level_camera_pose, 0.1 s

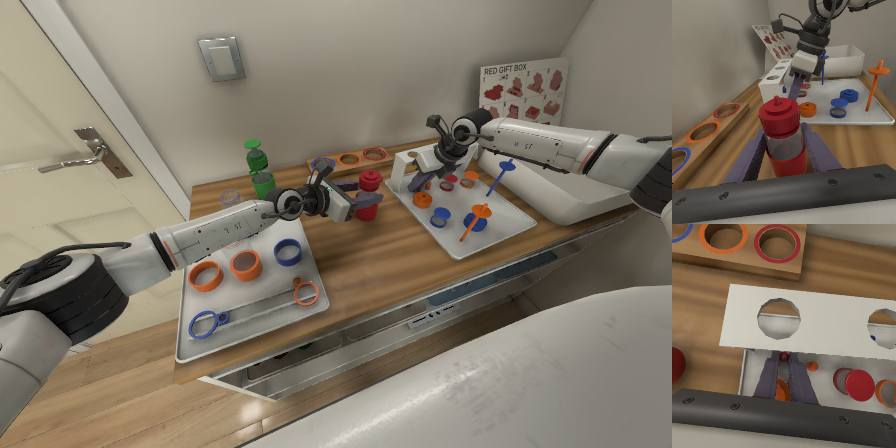R 253 460 564, -14 92 37, 94 0 35, 16. L 90 397 464, 74 36 56, 60 0 -80, 57. Base. Head -20 49. Camera 1342, 0 75 66, 100 0 0
R563615391486592537594500535016 L522599366574536556560500420057 B500500500 E500500

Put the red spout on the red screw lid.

R564612390486592537594500535010 L522599366574536556560500420048
